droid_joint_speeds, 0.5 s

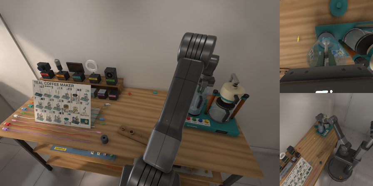R joints 19 53 56 0 71 -14, 640 -272 217, -1 0 -100, -10 -100 0, 11. Torso joints 529. Base. Camera -84 12 780, 76 12 -64, 15 -99 0

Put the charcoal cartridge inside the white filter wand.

[0.00, 0.00, 0.00, 0.00, 0.00, 0.00, 0.80, 0.000, 0.000, 0.000, 0.000]
